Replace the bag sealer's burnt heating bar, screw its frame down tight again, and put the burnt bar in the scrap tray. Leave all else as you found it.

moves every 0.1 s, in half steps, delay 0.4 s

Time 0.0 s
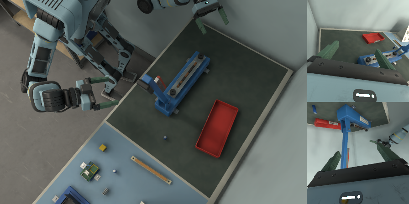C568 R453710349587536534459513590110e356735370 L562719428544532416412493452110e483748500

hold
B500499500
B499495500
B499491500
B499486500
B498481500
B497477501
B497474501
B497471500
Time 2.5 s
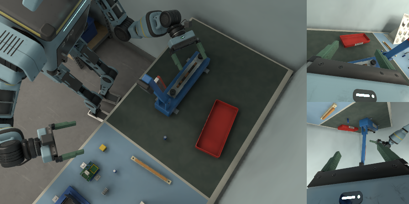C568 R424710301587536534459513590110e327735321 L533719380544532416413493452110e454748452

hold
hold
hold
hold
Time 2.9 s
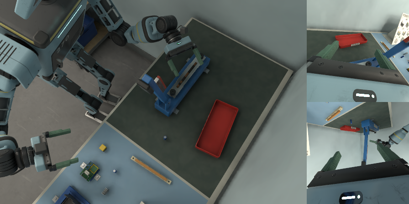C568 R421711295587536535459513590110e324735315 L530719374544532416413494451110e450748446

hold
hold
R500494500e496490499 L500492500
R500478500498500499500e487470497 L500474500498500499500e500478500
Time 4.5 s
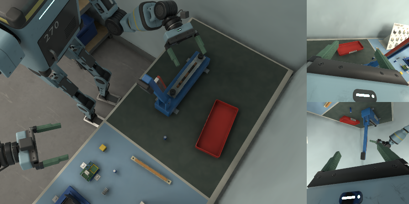C568 R420689294588534534459515590110e318712311 L529696374545530416413495452110e448724446

L500496500500500500500
hold
hold
hold
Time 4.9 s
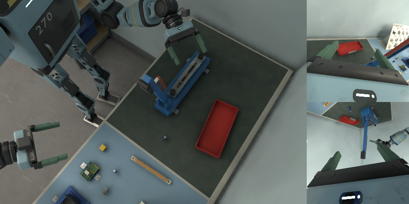C568 R420688294587535535459513590110e316705312 L529697374544532416413493452110e445717448

L503496500500498497500
L508494499502496491500
L513494500504496485500
L517492504505494481500
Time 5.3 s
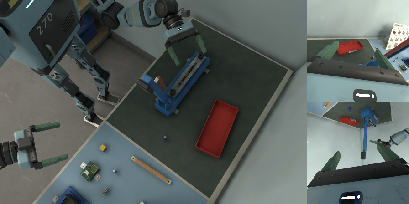C568 R420688294587536535459513590110e316705311 L529696374544532416413493452110e445717448

L523488506506492477500
L526484506512492471500e500500497
L527480505514490465500e499498494
L529476506513488459500e498500499
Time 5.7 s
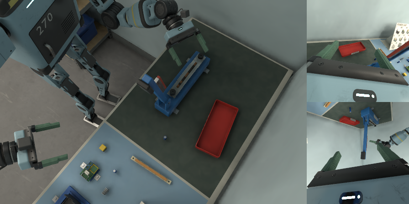C568 R420687294587536535459513590110e316705311 L532695374550530419414503449110e445717449

L530468507516486453500
L529464509520486449500e500500500
L526456509523484444500e500500497
L521450510524484440500e498502499
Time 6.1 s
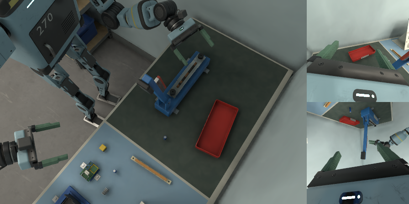C568 R420687294587535535459513590110e316705311 L538691375563522425423530444110e446717448

L513444506528484435500e498502499
L506436505531482429500
L494430501534482425500
L483426499538480420500
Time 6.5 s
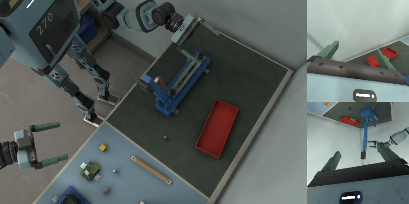C568 R420687294587536535459513590110e316705311 L543684377575508435445562445110e446717448

L475422502543474414500
L474426515554466410500
L479436532562458411500
L484444541565454413500
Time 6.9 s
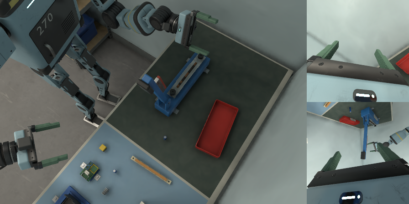C568 R420687294587536535459513590110e316705311 L543669378580480443495592461110e446717449

L482450540566450415500
L475452533568446413500
L464458522567446410500
L446462502568450403500e517498535
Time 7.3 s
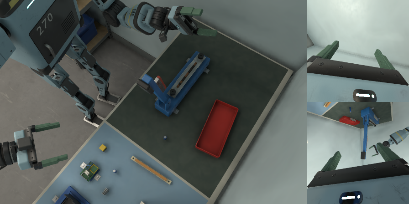C568 R420687294587535535459513590110e316705311 L538654382571452449561579509110e447718452

L418466476569456393500e523492541
L388480450570466382500e525490536
L372508435570474376500e526488535
L373546433568480375500e525486536
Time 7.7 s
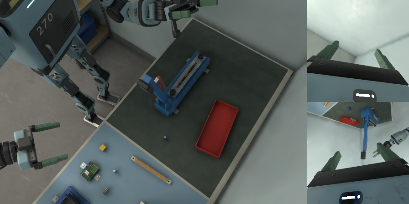C568 R420687294587535535459513590110e316705311 L531645388553437444577509563110e450718459

L381574442564488376500e523484535
L392598451561500384500e523484532
L401618462558512397500e522484526
L409626478554520410500e520484522
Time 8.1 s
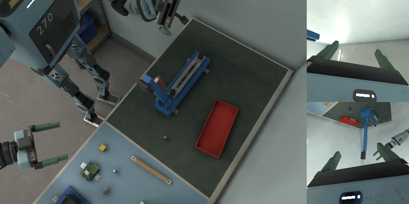C568 R420687294587536535459513590110e316705311 L507644376512443419526423558110e456716467

L420630493554524420500e519484521
L434632510553528427500e517484520
L453628526551528433500e516484518
L468620538549528439500e514486517
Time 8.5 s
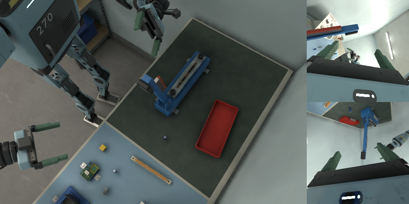C568 R420687294587536535459513590110e316705311 L482670367477496403446417517110e461713476

L480610549546528445500e513486516
L491598555544528451500e513486516
L500584560542526457500e511488515
L504574561538524461500e510490513
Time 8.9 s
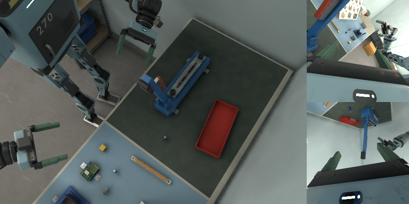C568 R420687294587536535459513590110e316705311 L471697372469546417413451506110e464710480

L509560557534522466500e508490512
L509550555532518472500e508490509
L510540550529516475500e506490508
L511532546525514479500e505492507
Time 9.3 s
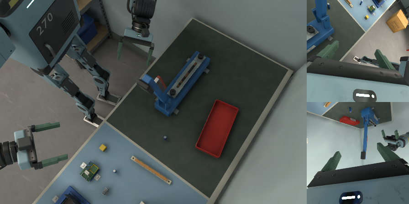C568 R420687294587536535459513590110e316705311 L470717384476578442403481514110e466707484

L510524537521512484500e503494505
L508520530517508489500e505496504
L508512522512506492500e503496503
L504506514507504495500
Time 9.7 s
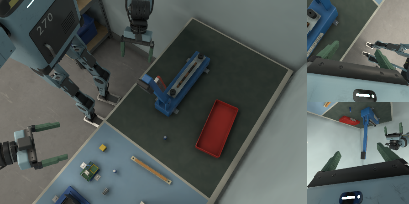C568 R420687294587535535459513590110e316705311 L472725394486591461403495523110e467706485

hold
hold
hold
L500500500
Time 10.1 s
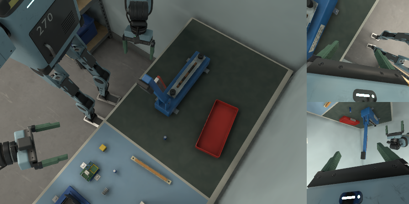C568 R420687294587535535459513590110e316705311 L474729400491596472404500528110e468705487

R503500500
R507500498498502499500
R514500493495504496500
R521500491492504494500
R527500489490504494500
R534500487488506493500
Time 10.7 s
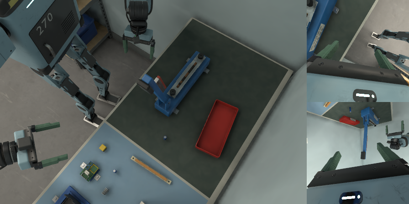C568 R420687294587535535459513590110e316705311 L474729401492596472404500529110e468705487

R541498485486508491500
R547496482483508489500e531512494
R552494481479508488500
R557490482476510485500
